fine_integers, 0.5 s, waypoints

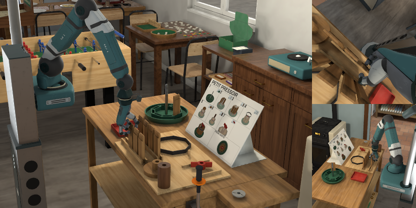R 355 -294 969, 60 2 -80, -80 -3 -60, 10, tips 13 31 117, 17 72 107, 5 40 64. Base. Camera -367 -2143 1882, 38 85 -37, 91 -41 0
35476,-29382,96916,-18789,18138,-6053,1001,1259,3129,11693,1664,7234,10720,518,4027,6383,0,0,0

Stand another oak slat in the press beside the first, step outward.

35480,-29379,96938,-18833,18105,-6031,0,1756,5413,11136,1673,7279,10709,521,4096,6433,17,-1,3
